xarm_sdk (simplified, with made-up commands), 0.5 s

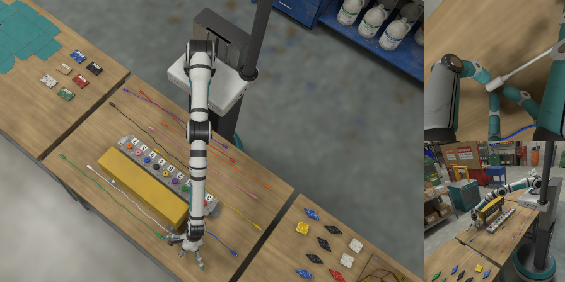R 654 422 12, 19 -1 -98, -98 2 -19, 28, tips 0 -22 132, 112 -37 129, 13 18 133, -13 18 133, -111 -36 131. Base. Camera 937 642 1965, -37 -22 -90, -61 79 6
arm.set_servo_cartesian([654.0, 421.7, 12.0, -168.9, -0.2, -91.1])
arm.set_gripper_position(151)
arm.move_thumb(0.0, -22.2, 132.2)
arm.move_index(112.4, -36.6, 129.4)
arm.move_middle(12.9, 17.7, 132.7)
arm.move_ring(-12.9, 17.8, 132.7)
arm.move_little(-111.1, -36.2, 130.8)
base.move(0.0, 0.0, 0.0)

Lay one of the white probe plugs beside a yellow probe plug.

arm.set_servo_cartesian([653.4, 421.5, 1.7, -168.8, -0.1, -91.0])
arm.set_gripper_position(150)
arm.move_thumb(0.0, -22.7, 132.5)
arm.move_index(112.7, -36.7, 129.1)
arm.move_middle(13.3, 17.2, 132.9)
arm.move_ring(-13.3, 17.2, 132.9)
arm.move_little(-113.2, -36.8, 128.7)
base.move(0.0, 0.1, 0.0)
